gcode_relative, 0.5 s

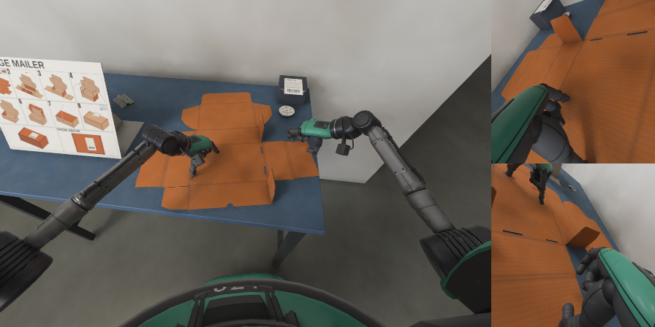R 537 -238 32, 14 16 -98, 60 77 21, 31, tips 16 15 108, 16 79 109, 6 44 74, -10 40 66, -21 39 60. L 511 90 12, 0 1 -100, -77 64 0, 75, tips 14 14 121, 15 -108 123, 6 -44 74, -10 -40 66, -21 -39 60. Base. Head -5 50. Camera 102 -7 550, 59 -6 -81, -9 -100 1

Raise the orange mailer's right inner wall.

T1 G91 G1 X4.0 Y-27.9 Z-26.6 A0.3 B0.4 C-2.2 S31.2
T2 G91 G1 X0.0 Y0.0 Z0.0 A0.0 B0.0 C0.0 S59.7
